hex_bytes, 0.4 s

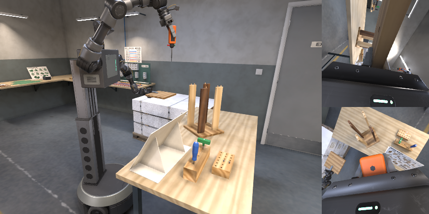R 79 -98 1226, 43 90 7, 16 0 -99, 42. L -41 448 1889, 82 0 -57, 0 -100 0, 17. Base. Camera 636, 0 30 95, 100 -1 0

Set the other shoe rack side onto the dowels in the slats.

7FE806800800800800B5E7FB7FC8167FB7E7805FFF80A800667
